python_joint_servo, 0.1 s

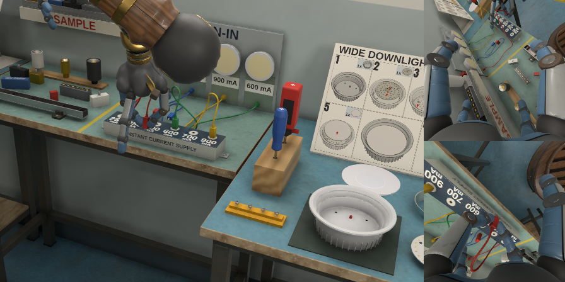R joints 68 57 -118 118 41 -78 -45, 529 -211 858, 17 5 -98, -28 96 0, 9, tips 0 -13 178, 125 0 172, 1 15 178, -125 0 172. L joints 49 23 -38 106 67 -106 34, 647 212 1066, 16 -73 -67, -97 -25 4, 195, tips 0 110 179, 110 0 179, 0 -110 179, -110 0 179. Torso joints 484. Camera -372 -1094 1476, 71 53 -47, 62 -78 6
right.servo_j([1.182, 1.000, -2.058, 2.064, 0.714, -1.356, -0.778])
right.gripper.move(0.009)
right.move_thumb(0.000, -0.013, 0.178)
right.move_index(0.125, 0.000, 0.172)
right.move_middle(0.001, 0.015, 0.178)
right.move_ring(-0.125, 0.000, 0.172)
left.servo_j([0.855, 0.401, -0.657, 1.852, 1.163, -1.854, 0.592])
left.gripper.move(0.195)
left.move_thumb(0.000, 0.110, 0.179)
left.move_index(0.110, 0.000, 0.179)
left.move_middle(0.000, -0.110, 0.179)
left.move_ring(-0.110, 0.000, 0.179)
torso.move(0.484)

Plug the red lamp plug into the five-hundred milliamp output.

right.servo_j([1.231, 0.989, -2.084, 2.097, 0.599, -1.274, -0.764])
right.gripper.move(0.000)
right.move_thumb(0.000, 0.004, 0.168)
right.move_index(0.118, 0.000, 0.176)
right.move_middle(0.001, -0.010, 0.162)
right.move_ring(-0.118, 0.000, 0.176)
left.servo_j([0.853, 0.403, -0.658, 1.850, 1.162, -1.853, 0.592])
